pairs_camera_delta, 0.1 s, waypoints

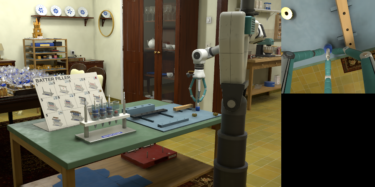R 370 44 2043, 0 98 19, 9 -19 98, 21, tips 0 -17 200, 15 8 199, -15 8 199. Base. Camera 507, 0 -98 -19

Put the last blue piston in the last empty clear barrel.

position x=+1 y=-1 z=-1 rotation rx=+0.1 ry=-0.1 rz=+0.0 grip=-7 thumb thumb_x=+0 thumb_y=+6 thumb_z=+0 index index_x=-4 index_y=-2 index_z=+1 middle middle_x=+3 middle_y=-2 middle_z=+1 | base forward=+0 left=+0 turn_left=+0.0
